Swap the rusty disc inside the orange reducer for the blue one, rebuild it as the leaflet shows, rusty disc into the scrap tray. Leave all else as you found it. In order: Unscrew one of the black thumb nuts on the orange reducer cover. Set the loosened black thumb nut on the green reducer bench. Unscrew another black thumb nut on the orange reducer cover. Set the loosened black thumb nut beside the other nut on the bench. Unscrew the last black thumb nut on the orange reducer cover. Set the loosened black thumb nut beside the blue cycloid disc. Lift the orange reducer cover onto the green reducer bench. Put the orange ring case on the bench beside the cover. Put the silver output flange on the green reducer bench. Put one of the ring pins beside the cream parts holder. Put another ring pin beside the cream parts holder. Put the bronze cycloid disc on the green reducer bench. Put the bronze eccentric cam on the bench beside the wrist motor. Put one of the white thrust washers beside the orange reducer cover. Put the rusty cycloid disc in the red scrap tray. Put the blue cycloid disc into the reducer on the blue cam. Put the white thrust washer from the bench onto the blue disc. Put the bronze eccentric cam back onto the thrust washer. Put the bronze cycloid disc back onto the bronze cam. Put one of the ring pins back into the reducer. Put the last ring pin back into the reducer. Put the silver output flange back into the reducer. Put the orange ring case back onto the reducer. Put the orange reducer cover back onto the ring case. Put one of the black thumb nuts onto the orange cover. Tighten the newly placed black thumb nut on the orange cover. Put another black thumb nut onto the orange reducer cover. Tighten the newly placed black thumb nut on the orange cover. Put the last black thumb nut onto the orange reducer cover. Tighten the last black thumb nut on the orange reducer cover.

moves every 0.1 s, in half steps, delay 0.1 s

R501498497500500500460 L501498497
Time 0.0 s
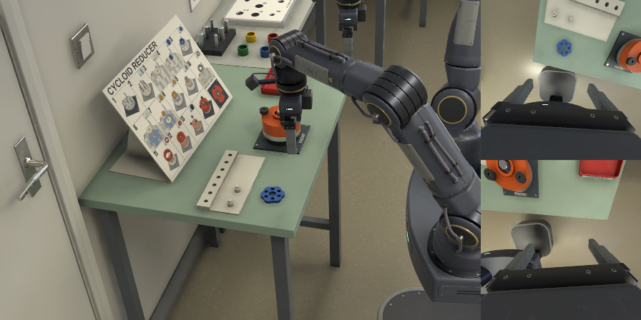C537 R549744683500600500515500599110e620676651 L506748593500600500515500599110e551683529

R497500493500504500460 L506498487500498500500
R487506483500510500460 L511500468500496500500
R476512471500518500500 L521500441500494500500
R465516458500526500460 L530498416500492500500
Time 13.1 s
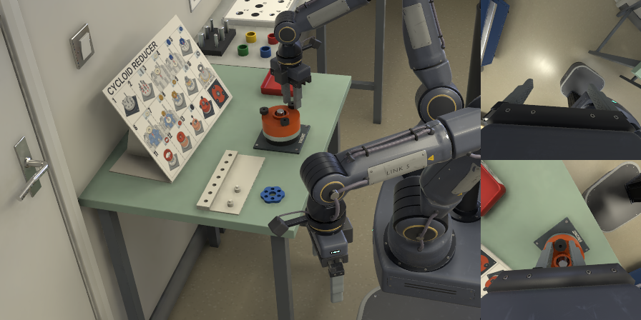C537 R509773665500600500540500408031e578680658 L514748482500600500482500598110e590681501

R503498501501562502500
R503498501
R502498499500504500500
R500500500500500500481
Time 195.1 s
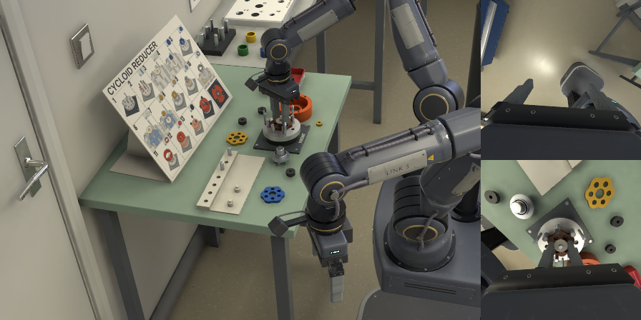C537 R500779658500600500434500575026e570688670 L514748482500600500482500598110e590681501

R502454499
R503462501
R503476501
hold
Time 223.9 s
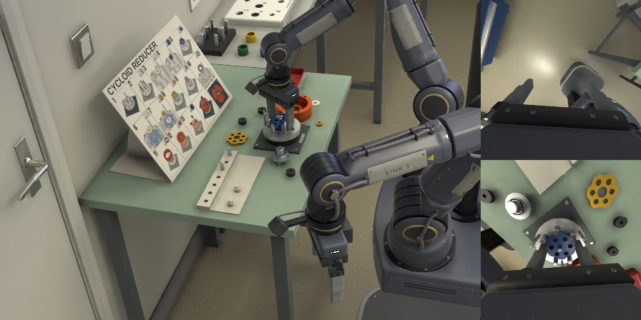C537 R500784658501600499434501575056e568689670 L514748482500600500482500598110e590681501

R500500500500500500510
hold
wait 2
R503496501
R503480501
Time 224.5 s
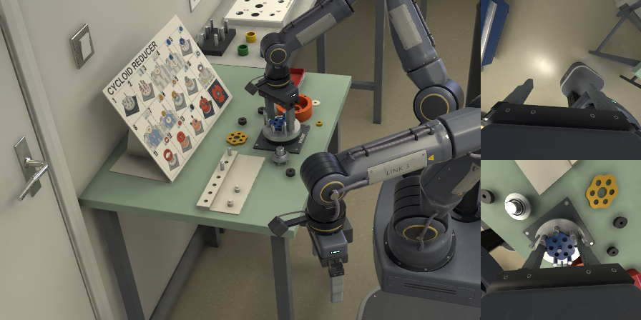C537 R500784658501600499434501575066e568689670 L514748482500600500482500598110e590681501

R503460501500500500470
R502438499
R506426504
R522440530
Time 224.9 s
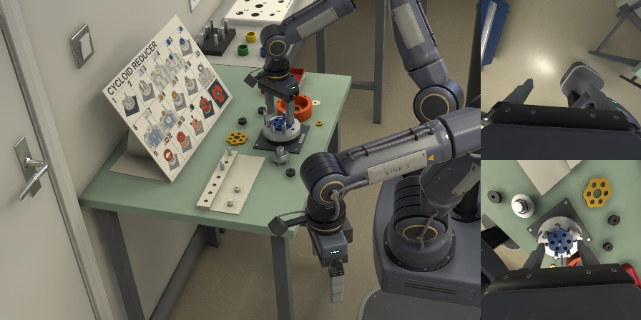C537 R500774658501600499434501575050e573686668 L514748482500600500482500598110e590681501

R542466559
R554484580501500502500
R558494585
R560500586
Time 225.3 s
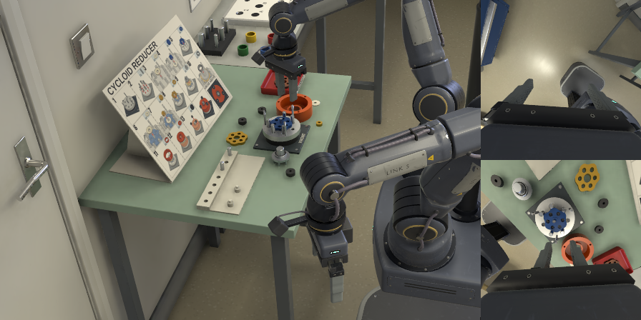C537 R510767674500600500434500575036e584683669 L514748482500600500482500598110e590681501

R558502587
R558508585
R554516580
R542542561
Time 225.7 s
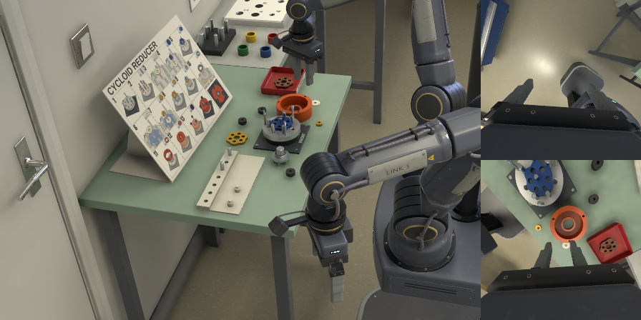C537 R522769692500600499434500575036e591682669 L514748482500600500482500598110e590681501

R528568541
R516580520
R507580506
R503562501
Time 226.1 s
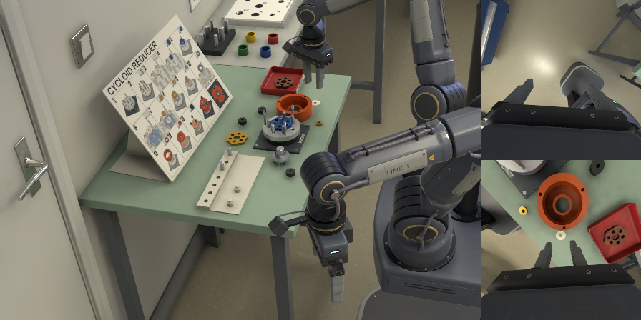C537 R526785698500600499434500575036e588685674 L514748482500600500482500598110e590681501

R502542499
R502518499
hold
hold
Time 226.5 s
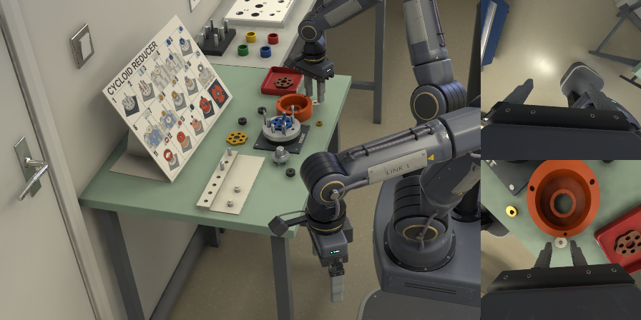C537 R526791698500600500434500575036e586687675 L514748482500600500482500598110e590681501

hold
R500502500
R500504500
R502506499
R502508499
